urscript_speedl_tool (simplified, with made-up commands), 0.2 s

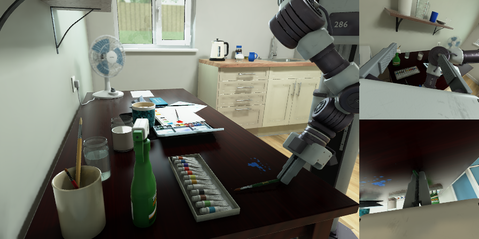R 281 367 551, -54 83 -15, 27 1 -96, 3. L 387 -130 461, -95 7 29, 29 -1 96, 104. Camera 371, 0 32 95, 100 -1 0

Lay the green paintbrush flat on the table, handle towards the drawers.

right: speedl(in_tool([0.012, -0.002, 0.016, 0.00, 0.00, 0.00]), a=5)
right: rq_move(255)
left: speedl(in_tool([0.000, 0.001, -0.002, 0.00, 0.00, 0.00]), a=5)
left: rq_move(0)
